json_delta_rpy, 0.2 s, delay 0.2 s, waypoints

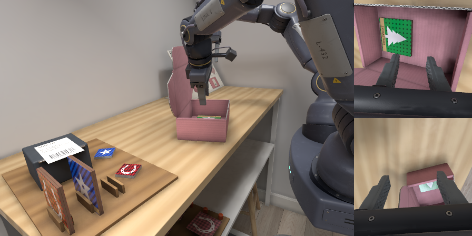R 529 -269 221, -3 20 -98, -100 2 3, 70. L 448 28 130, 6 -40 -91, -10 91 -40, 40. Base. Camera 227 693 303, 42 -85 -33, -91 -42 -6

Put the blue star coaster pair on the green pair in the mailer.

{"right": {"position": {"x": 0.0, "y": 0.8, "z": 0.3}, "rotation": {"roll": -0.1, "pitch": 0.0, "yaw": 0.0}}, "left": {"position": {"x": -17.8, "y": 101.2, "z": 14.9}, "rotation": {"roll": 6.9, "pitch": 0.5, "yaw": -6.4}}, "base": {"forward": 0.4, "left": -0.9, "turn_left": 0.0}}
